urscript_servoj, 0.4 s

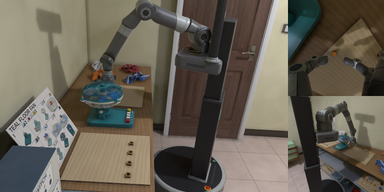R joints -38 63 -17 91 19 32 26, 594 233 56, 5 -3 -100, 88 -48 6, 42, tips 0 -34 158, 30 125 157, 0 31 160, -30 125 157. Torso joints 910. Base. Camera -201 1603 805, 32 -85 -42, -92 -38 6
servoj([-0.6546, 1.1041, -0.2928, 1.5955, 0.3332, 0.5512, 0.4574])
rq_move(185)
set_thumb([0.000, -0.034, 0.158])
set_index([0.030, 0.125, 0.157])
set_middle([0.000, 0.031, 0.160])
set_ring([-0.030, 0.125, 0.157])
set_torso([0.910])
set_base([0.000, 0.000, 0.0000])

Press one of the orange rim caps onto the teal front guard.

servoj([-0.6600, 1.1100, -0.2922, 1.5960, 0.3394, 0.5352, 0.4658])
set_index([0.030, 0.124, 0.157])
set_ring([-0.030, 0.124, 0.157])
set_base([0.000, 0.000, 0.0002])
